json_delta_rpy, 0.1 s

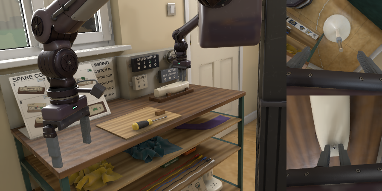R 348 -655 841, 1 -2 -100, 87 -50 2, 19. L 382 480 916, 0 0 -100, 0 100 0, 110. Base. Camera 17 939 1182, 34 -90 -26, -94 -33 -8

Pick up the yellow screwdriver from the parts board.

{"right": {"position": {"x": 0.0, "y": 0.0, "z": 10.1}}, "left": {"position": {"x": -0.6, "y": 0.0, "z": 10.5}}}
